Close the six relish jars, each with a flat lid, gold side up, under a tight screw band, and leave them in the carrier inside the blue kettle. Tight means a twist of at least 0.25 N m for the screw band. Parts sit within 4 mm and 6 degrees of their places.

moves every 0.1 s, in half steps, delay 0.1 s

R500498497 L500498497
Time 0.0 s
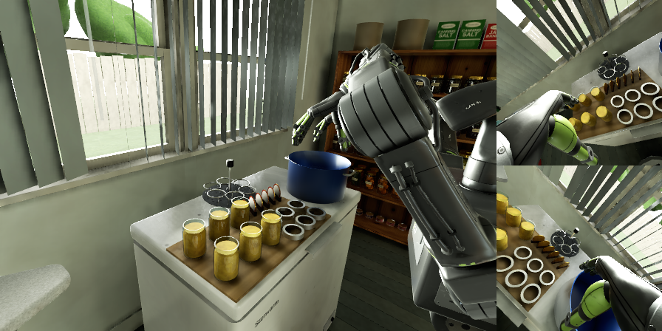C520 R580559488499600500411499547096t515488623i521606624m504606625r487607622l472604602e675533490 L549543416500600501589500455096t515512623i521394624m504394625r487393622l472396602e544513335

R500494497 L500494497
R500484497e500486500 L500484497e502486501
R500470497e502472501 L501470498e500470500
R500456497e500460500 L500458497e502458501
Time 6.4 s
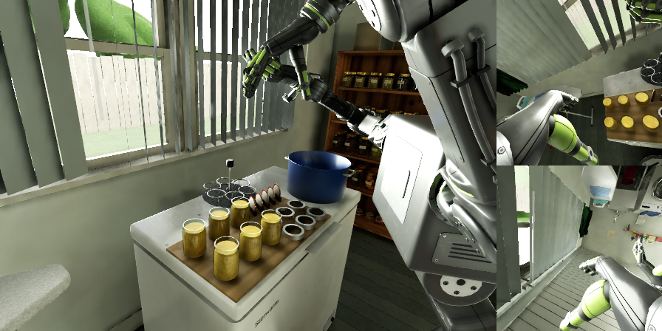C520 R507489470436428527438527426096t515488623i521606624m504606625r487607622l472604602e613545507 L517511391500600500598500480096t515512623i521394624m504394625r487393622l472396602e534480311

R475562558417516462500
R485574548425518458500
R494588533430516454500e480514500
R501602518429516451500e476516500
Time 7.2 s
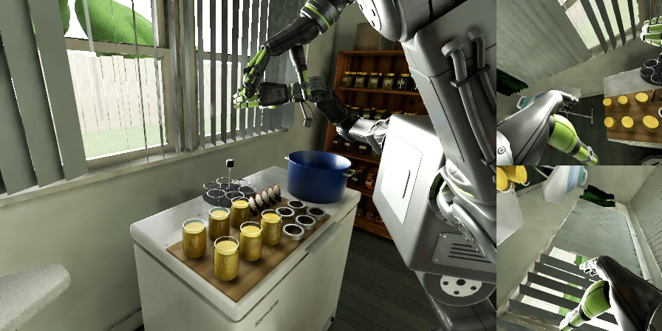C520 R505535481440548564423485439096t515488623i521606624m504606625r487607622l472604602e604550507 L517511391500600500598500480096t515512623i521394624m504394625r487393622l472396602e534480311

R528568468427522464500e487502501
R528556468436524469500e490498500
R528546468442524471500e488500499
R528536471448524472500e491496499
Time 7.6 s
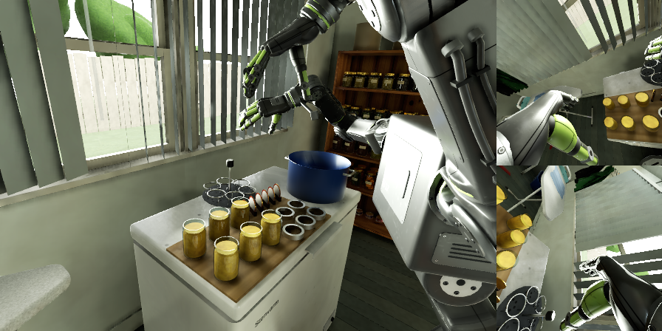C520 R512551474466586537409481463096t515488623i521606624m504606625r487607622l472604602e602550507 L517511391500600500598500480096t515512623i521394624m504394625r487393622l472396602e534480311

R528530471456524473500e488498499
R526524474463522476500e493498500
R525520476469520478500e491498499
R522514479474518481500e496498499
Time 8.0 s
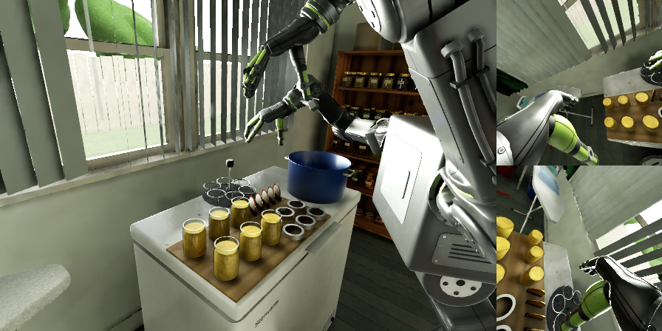C520 R518557469486598516402489481096t515488623i521606624m504606625r487607622l472604602e600549507 L517511391500600500598500480096t515512623i521394624m504394625r487393622l472396602e534480311

R517510483479514485500e494498498
R515506486485512487500e499498502
R513502489490508490500
R509500491495506494500
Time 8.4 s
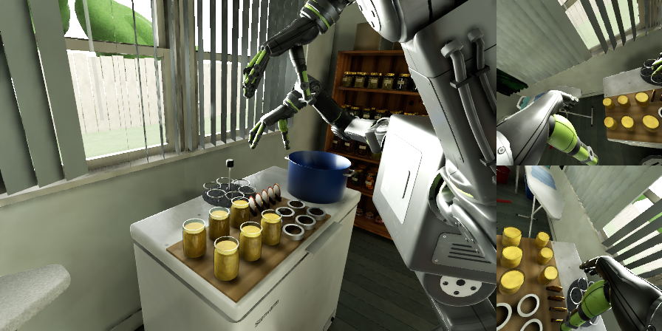C520 R522560465498600502400498493096t515488623i521606624m504606625r487607622l472604602e599549507 L517511391500600500598500480096t515512623i521394624m504394625r487393622l472396602e534480311

R504498495497502498500
R502498497
hold
hold
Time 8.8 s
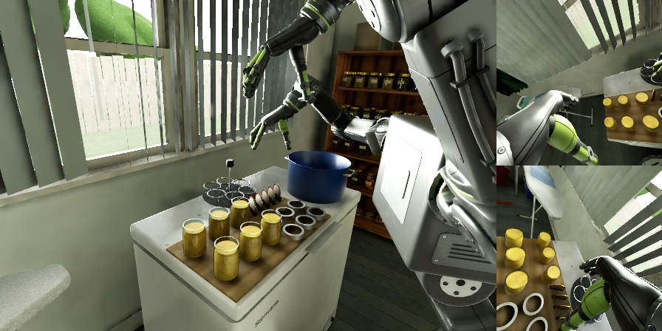C520 R523560464500600500400500494096t515488623i521606624m504606625r487607622l472604602e599549507 L517511391500600500598500480096t515512623i521394624m504394625r487393622l472396602e534480311

hold
hold
R501496496
R502496494
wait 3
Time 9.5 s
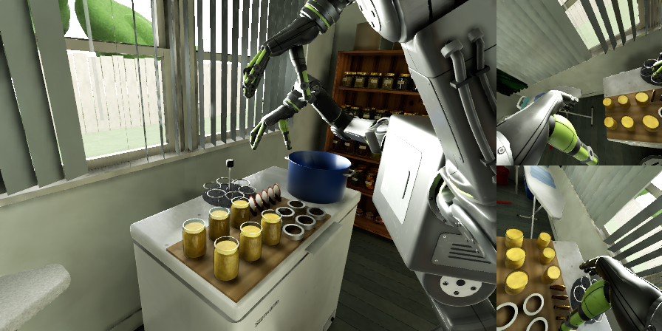C520 R523560464500600500400500494096t515488623i521606624m504606625r487607622l472604602e599549507 L517511391500600500598500480096t515512623i521394624m504394625r487393622l472396602e534480311

hold
Ri501500500r500489501l500498501
Ri502500500m501500500r500458494l502476507
Rm502500500r502436467l506446496
Ri502500500m502500500r503447447l507438468
Rr502475452l504460454
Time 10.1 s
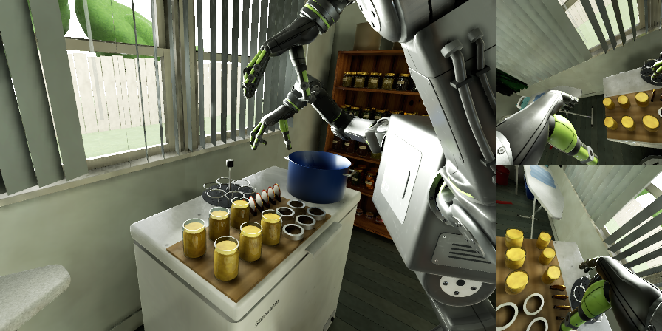C520 R523560464500600500400500494096t515488623i523606624m505606625r488552605l476565606e599549507 L517511391500600500598500480096t515512623i521394624m504394625r487393622l472396602e534480311

Rl502487464
hold
Rt500501500i500499500m500499500r500500498l501501494 Lt500499500i500501500m500501500r500501500l500501500
R504506508500498500500t500512501i500492501m500488500 L497510493504502498500t500496501i500502501
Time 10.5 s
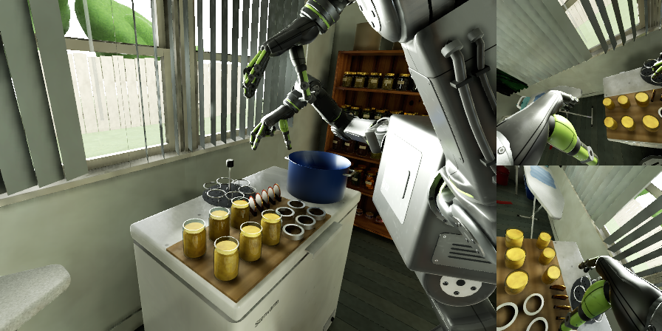C520 R523560464500600500400500494096t515488623i524605624m506606625r490540567l479539563e599549507 L517511391500600500598500480096t515512623i521395624m504394625r487393622l472396602e534480311

R510522524500496500500i500491501 L489528487511504495500t500491502i500505501m500503500r500504500l500502501
R515544548500492500500t500515501i500486501m500488500 L475554480519506491500t500498501i500502501m500503500r500503500
R521566570500486500500t500513500i500488500m500488500 L462580470529508487500m500501500r500501500l500499500
R525578585500482500500t500514500i500489500m500488500 L456598466535508483500t500498500i500502500r500502500l500502501
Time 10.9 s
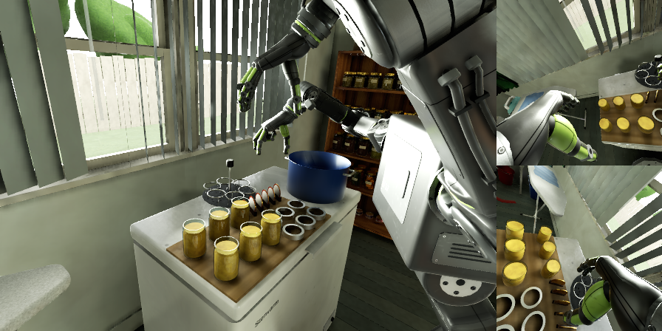C520 R526569475501600500401501487072t515504624i524590626m506592625r490540567l479539560e616541507 L511522388507599514597497476096t515508624i521397625m504397625r488397622l472397603e526490299

R526580590499482502500t500513500i500489500m500488500 L454602464536510484500t500491501i500505501m500501500r500503500l500503502e468602405
R524582594496484502500t500512500i500488500m500488500 L455604467536510484500t500496501i500501500e481606407
R524584596490484497500t500510500i500488500m500488500 L453604469536510484500t500491501i500503501m500505500e493610414
R524578594477484494500t500509500i500488500m500488500 L457598471533510485500t500504499i500499499m500503500
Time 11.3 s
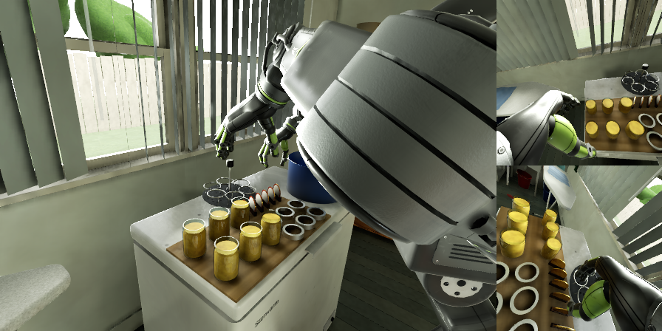C520 R530585492501600497403501476045t515518624i524578626m506578625r490540567l479539560e627530504 L503542383518591536595493468088t515502625i521401626m504397625r488399622l472400605e522508284

R520570581464486489500t500509500i500488500m500488500 L462588475531508485500
R516562571458488487500t500508500i500494500m500495500 L464582474529508487500t500507499
R513558554464490489500t500503500i500495500m500496500 L463586473531508488500i500499500
R509552539474492491500t500499500 L458592472532508486500
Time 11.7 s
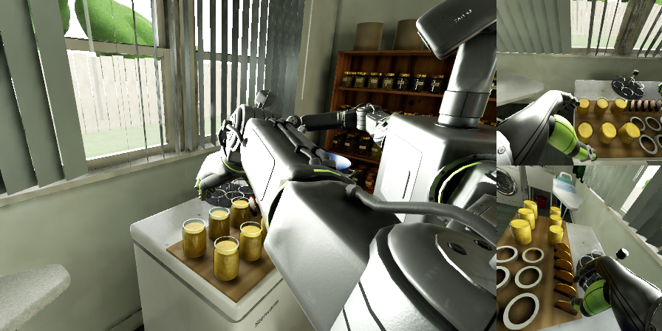C520 R534603510512594468406500465023t515528624i524566626m506566626r490540567l479539560e617543507 L493564378532576556591492459091t515506625i521400625m504400625r488400622l472400605e525534268

R505536516486496495500t500503499i500496499m500496499r500500499l500500499 L460588471532508486500
R503522502t500500499i500499500m500499500 L461584472529506487500
Rt500505499i500498499m500498499 L464580474528506488500
Rt501508498i499497499m500497499r500500497l500500497 L463582476528508488500
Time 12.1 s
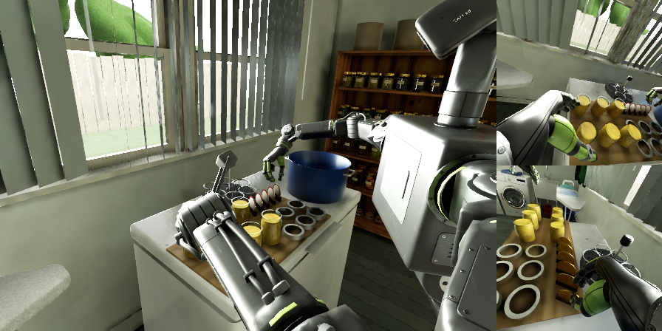C520 R535609512515591462407500464020t515529624i524563625m506564625r490540566l478539560e613548507 L486581373542560568588493452091t515506625i521400625m504400625r488400622l472400605e528546265

R501498498500500500500t501509498i499496498m500496498l501500497 L462586477528508488500
Ri499497499m500497499r500500497 L462588477528508488500e502590531
Rt499494502i501504501m500503501r500500502l500500502 L460592476531508488500e502598548
R501496498r500500502l500500502 L461592479531508488500e503612571
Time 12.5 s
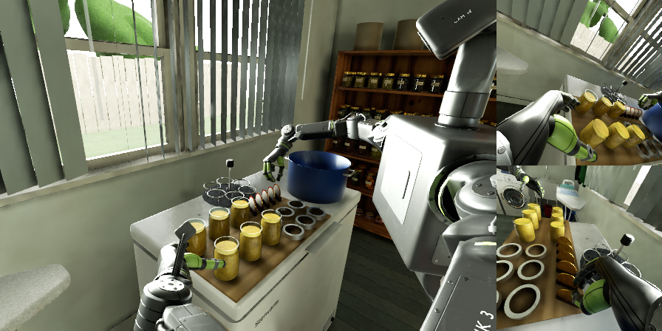C520 R535609512515591462407500464009t516536622i523560624m506560624r490540563l479539557e613548507 L476601368552537577583497445091t515506625i521400625m504400625r488400622l472400605e529571272

Rt499493502 L470580483528508488500e502598578
Rr500501502l500500501 L481562489520506490500e500570572
L492534497511502495500e502540546
L503512502e503518520
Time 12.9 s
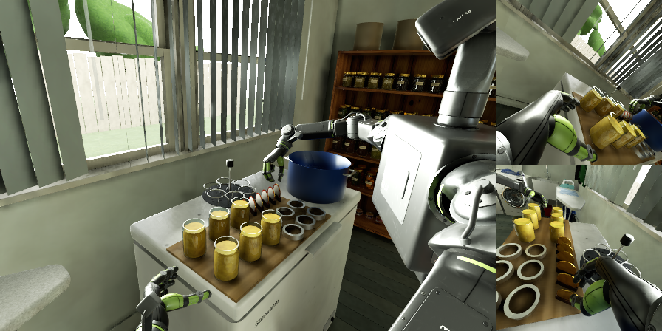C520 R535609512515591462407500464020t515529624i524564625m506564625r490540566l478539559e613548507 L471614366558521579581500441091t515506625i521400625m504400625r488400622l472400605e529585284

hold
hold
hold
hold
hold
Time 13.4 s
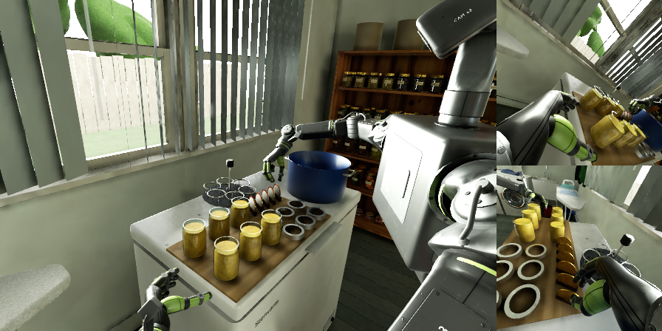C520 R535609512515591462407500464020t515529624i524564625m506564625r490541566l478539559e613548507 L472615366558521579581500441091t515506625i521400626m504400625r488400622l472400605e530588286

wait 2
L502496497
L504494495
L502496497
hold
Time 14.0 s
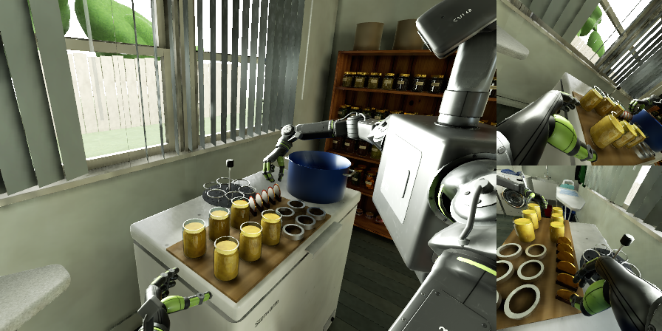C520 R535609512515591462407500464020t515529624i524564625m506564625r490541566l478539559e613548507 L472615366558521579581500441091t515506625i521400626m504400625r488400622l472400605e530587286

hold
R506510499t500501500
R507522500t500505499i499498500m500498500r500500499l501500499
R506524499t500503500i500496500m500497500l501500500
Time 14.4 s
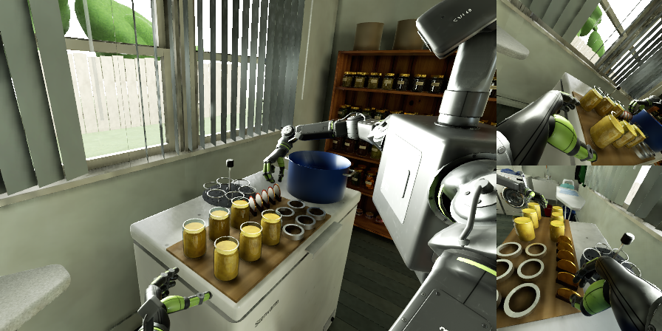C520 R536611513515591462407500464018t515530624i524564625m506564625r490541566l478539559e612549507 L472615366558521579581500441091t515506625i521400626m504400625r488400622l472400605e530587286

R504520498t500503500i500499500m500499500
R502512497t500502501i500496500m500496500
Rt500503500i500496500m500496500
Rt500504500
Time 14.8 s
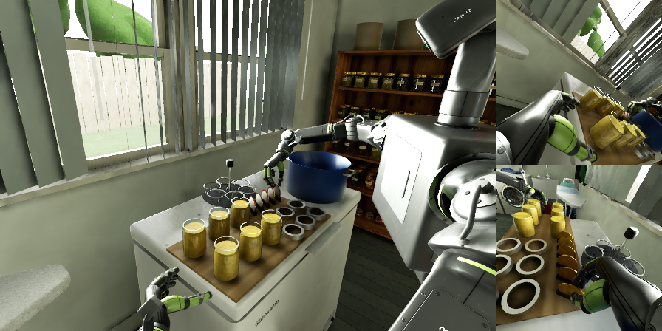C520 R536615513515591462407500464011t515534624i524560625m506560625r490540566l479539559e612550507 L472615366558521579581500441091t515506625i521400626m504400625r488400622l472400605e530587286

Rt500505500i500495500m500495500
Ri500495500m500496500
Rt500504500i500495500m500495500
Rt500505500i500495500m500495500
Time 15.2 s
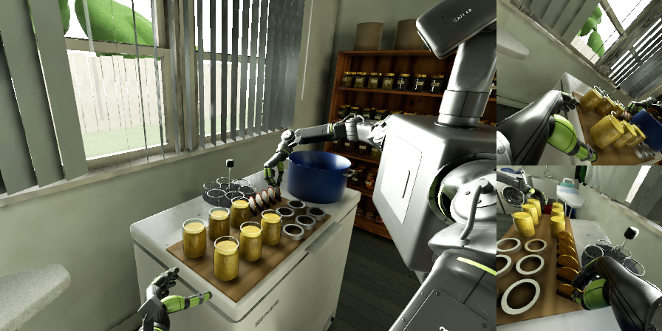C520 R536614513515591462407500464002t515538625i524555626m506555625r490540566l479539559e612550507 L472615366558521579581500441091t515506625i521400626m504400625r488400622l472400605e530587286

Rt500502499i500499499m500499499
Rt501507497i499497498m500498498r500500499l500500499
Rt501512495i498496498m500496497r500500497l500500497
Rt501513495i498495498
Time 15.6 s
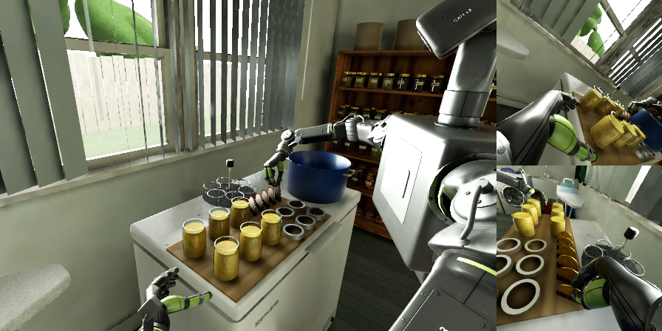C520 R536614513515591462407500464000t515540624i524554625m506554625r490540565l479540558e612550507 L472615366558521579581500441091t515506625i521400626m504400625r488400622l472400605e530587286

Rr500500497
Rm499495497r500500497l501501498
Rl501501498
Rr500500497l501501498
Rm500495498r500500497l500500498
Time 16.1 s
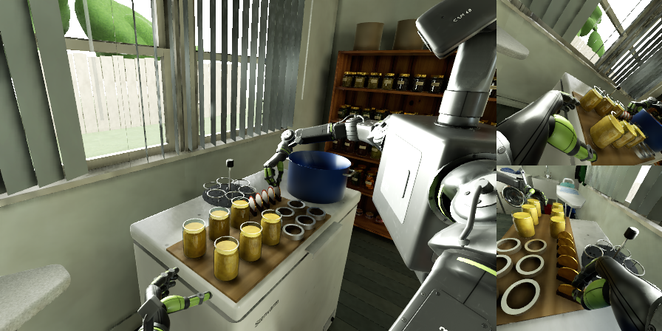C520 R536614513515591462407500464000t515540624i523554625m506554624r490540561l479540555e612550507 L472615366558521579581500441091t515506625i521400625m504400625r488400622l472400605e530587286

hold
R501492498r500501497l500500498
R502482497
R502466494502498501500
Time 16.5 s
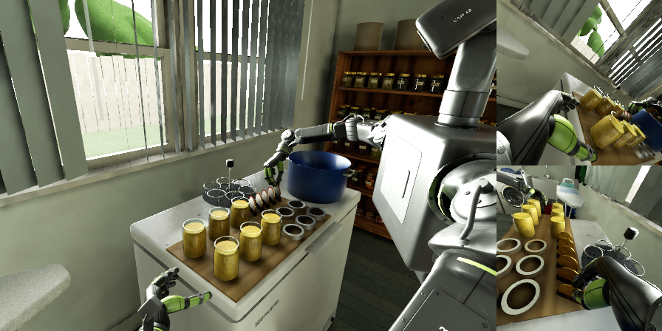C520 R536614513515591462407500464000t515540624i523554625m506554625r490541558l479541553e612550507 L472615366558521579581500441091t515506625i521400626m504400625r488400622l472400605e530587286

R501454488503494502500r500501499l500501499 L502498497
R497442466513478507500
R492432440519460511500
R487428419524444518500t501510497r499501499
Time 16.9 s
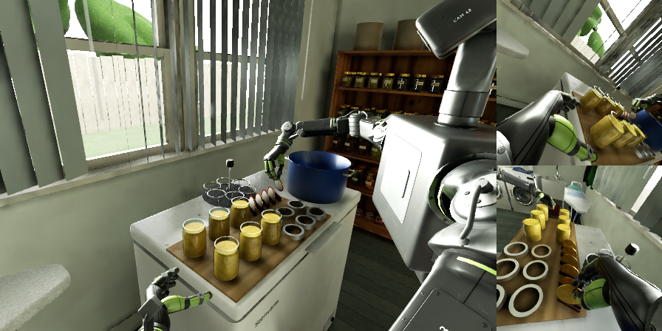C520 R535602506515595472414499449000t515541623i523554625m506554625r490542556l478542551e615545507 L472615366558521579581500441091t515506625i521400626m504400625r488400622l472400605e530587285

R485430408529434521500
R486432403531432522500
R487436402531432522500
R489450396532432521500
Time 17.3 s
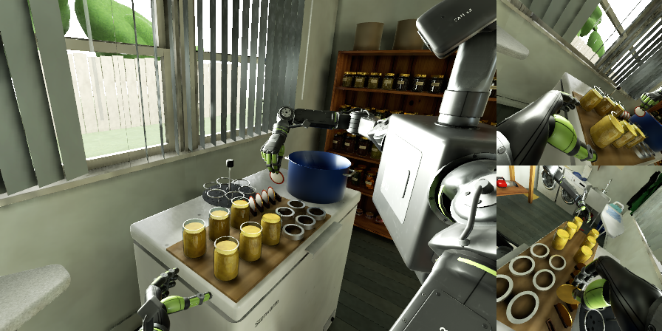C520 R532589489508600498444503417000t515541624i523554625m506554625r490542556l478542551e613545507 L472615366558521579581500441091t515506625i521400626m504400625r488400622l472400605e530587286

R487466392530432520500e443522501
R485480388529432521500e431526497
R485490385529432521500
R487496385529432521500
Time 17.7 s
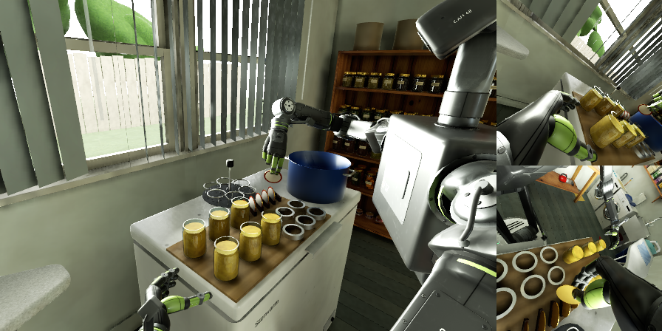C520 R527583467487597521491520402000t515541624i523554625m506554625r490542556l478542551e601550507 L472615366558521579581500441091t515506625i521400626m504400625r488400622l472400605e530588285

R489498386529432521500
R488502387531432522500
R487506389531432522500
R487510389529432521500
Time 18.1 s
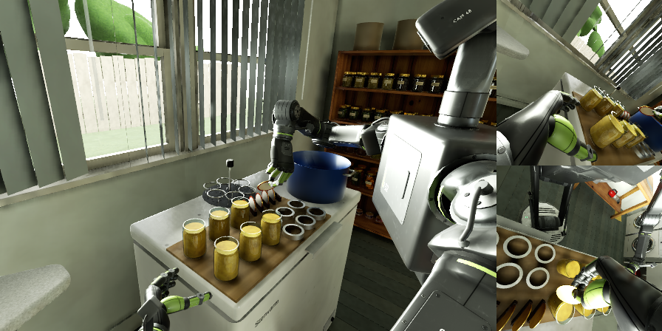C520 R523583442458586528534544417000t515541624i523554625m506554625r490542556l478542551e579557501 L472615366558521579581500441091t515506625i521400626m504400625r488400622l472400605e530588285

R488512390529432521500
R487518395531432522500e403496432
R488528397531432522500e413480429
R487534399529432521500e422488424
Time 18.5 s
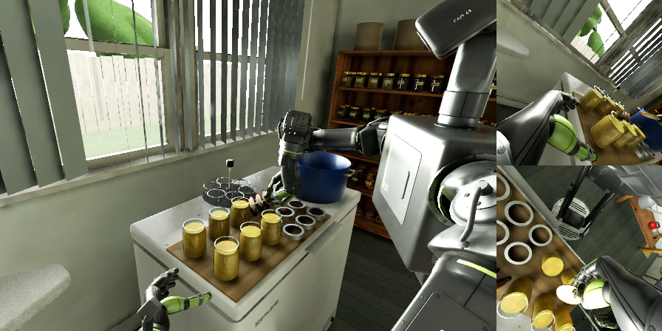C520 R518586418432571518559568456000t515541624i523554625m506554625r490542556l478542551e556559486 L472615366558521579581500441091t515506625i521400626m504400625r488400622l472400605e530588285

R488534405529434521500
R490532421524444518500
R493528441518458513500
R496520468509476509500
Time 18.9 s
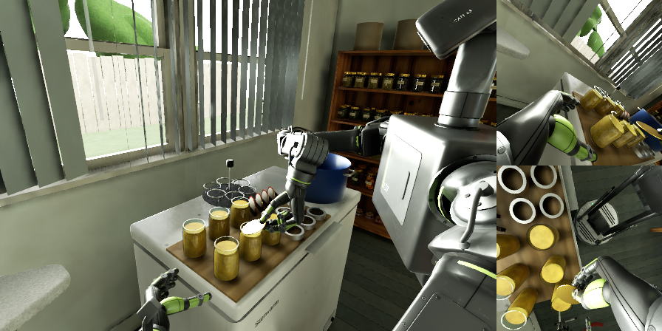C520 R515594397419558496558581502000t515541624i523554625m506554625r490542556l478542551e539558467 L472615366558521579581500441091t515506625i521400626m504400625r488400622l472400605e530588285

R500510490
R504504501
R503500502500500500500
hold
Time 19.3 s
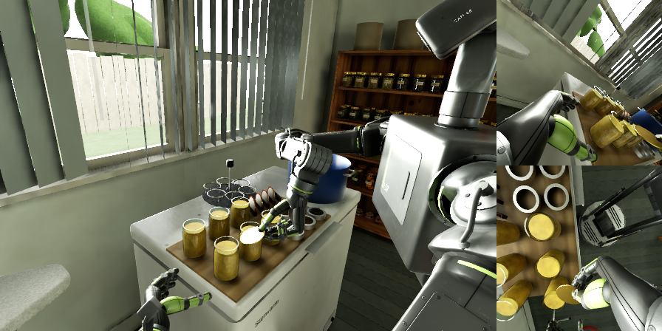C520 R514596395418557493556582505000t515541624i523554625m506554625r490542556l478542551e539559466 L472615366558521579581500441091t515506625i521400626m504400625r488400622l472400605e530588285

hold
hold
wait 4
R504500505
hold
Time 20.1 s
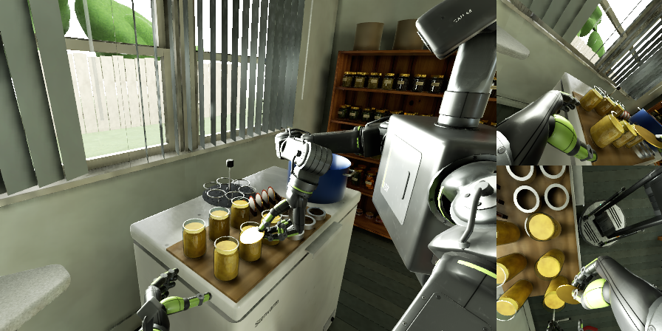C520 R514596395418557493556582505000t515541624i523554625m506554625r490542556l478542551e539558466 L472615366558521579581500441091t515506625i521400625m504400625r488400622l472400605e530588285

hold
R503498502
hold
R502498501
R487498501500500497500
R467498501499500494500
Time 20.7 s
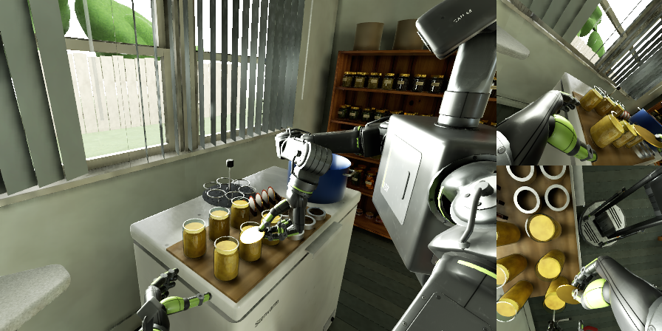C520 R514596396418557493557582505000t515541624i523554625m506554625r490542556l478542551e539558466 L472615366558521579581500441091t515506625i521400626m504400625r488400622l472400605e530588285

R447498501501500491500m499494497r500501500
R437498501500500490500
R443502501499500492500
R457508501
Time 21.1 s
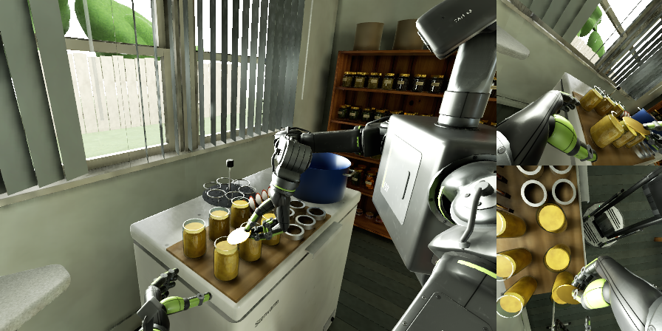C520 R504597395422562493562579505000t515541624i523554625m506554625r490543556l478542551e538557465 L472615366558521579581500441091t515506625i521400625m504400625r488400622l472400605e530588285

R476510500
R493508500
R499504502
Rt501508497i500496499m500495498
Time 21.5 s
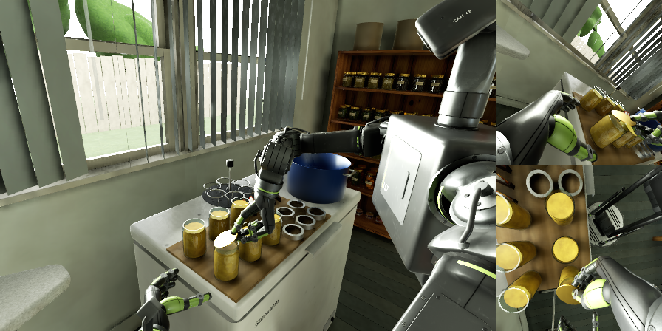C520 R497599395423563493563577505000t515541624i523554625m505554625r490543556l478542551e537557464 L472615366558521579581500441091t515506625i521400626m504400625r488400622l472400605e530588285

Rt500503499i500498499m500498499
Rt500499500i500501500m500501500
Rt500497500i500503500m500503500
Rt500495500i500505500m500505500
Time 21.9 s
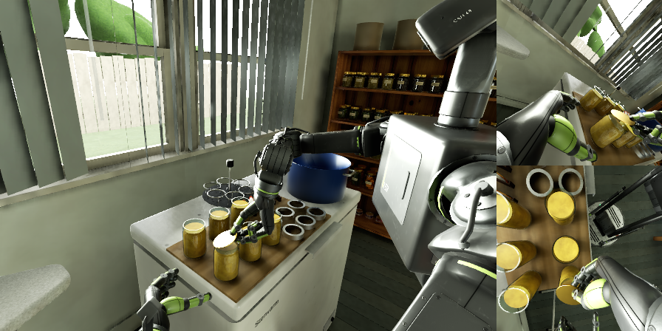C520 R497599395423563493563578505000t515539624i524555625m505555625r490543556l478542551e538557464 L472615366558521579581500441091t515506625i521400626m504400625r488400622l472400605e530588285

Rt500493500i500506500m500506500r500498503l500499501
Rr500497504l501498505
Rm501502500r500498507l500499504
Rm501501500l500499503
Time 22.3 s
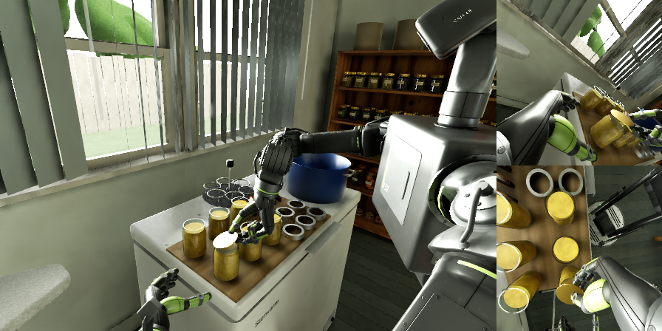C520 R497599395423563493563578505012t515533624i524560625m505560625r490541558l478540553e538557464 L472615366558521579581500441091t515506625i521400626m504400625r488400622l472400605e530588285

Rr500500504l500500502
hold
Rr500500502l501500502
Rr500500502
R504498501l500500502
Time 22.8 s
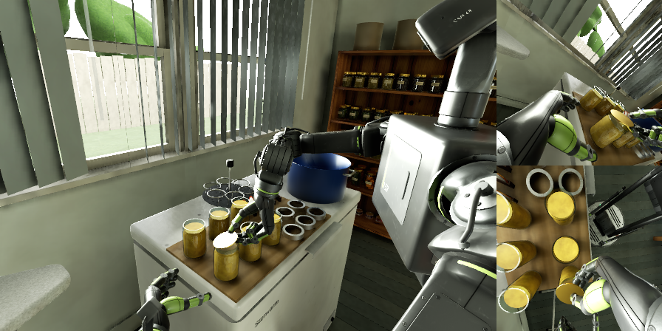C520 R497599395423563493563578505014t515532624i524561625m506561625r490540565l479540558e538557464 L472615366558521579581500441091t515506625i521400626m504400625r488400622l472400605e530588285

R506498502
R509498501l500500501
R515500503
R520502502t500496500i500504500m500504500
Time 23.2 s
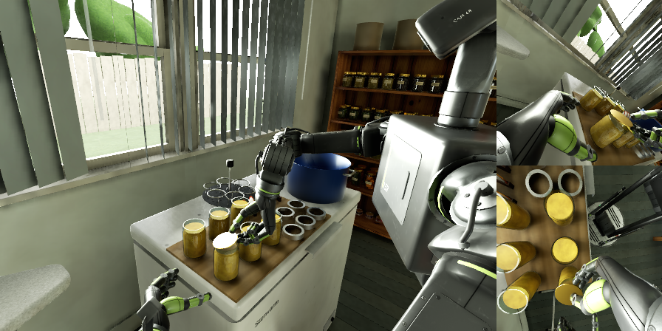C520 R498599395423563493563578505014t515532624i524561625m506561625r490540566l478540559e538558464 L472615366558521579581500441091t515506625i521400626m504400625r488400622l472400605e530588285

R525494503500502500500t500491500i500509500m500509500l501499501
R529482504500506497500t500496500i500504500m500504500
R533460512494514491500t500487500i500513500m500513500
R535442523489526485500t500496500i500507500m500508500
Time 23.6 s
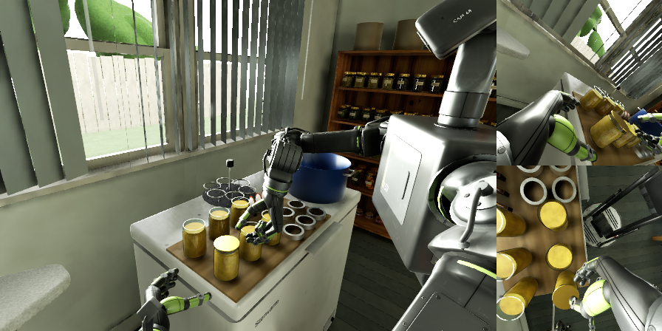C520 R504595397424565496565576500029t515525624i524569625m506569625r490540566l479539560e538557465 L472615366558521579581500441091t515506625i521400626m504400625r488400622l472400605e530588285

R548448550485534479500t500486500i500514500m500514500e524472549
R565468577484540478500t500478500i500521500m500520500e548472580
R577482591482542477500t500478500i500520500m500520500e571490593
R581488596482542474500e586502592
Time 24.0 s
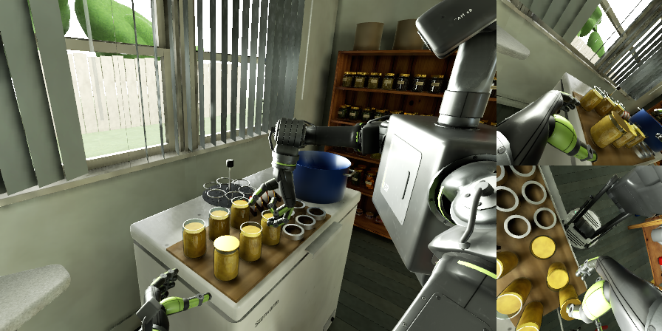C520 R518588411436577507572563472073t515503625i524592626m507591625r490540566l479539560e548552480 L472615366558521579581500441091t515506625i521400626m504400625r488400622l472400605e530587285

R581492596482542474500m500505500e604502592
R581494596483542475500
R583498597484542474500
R580500598482542474500
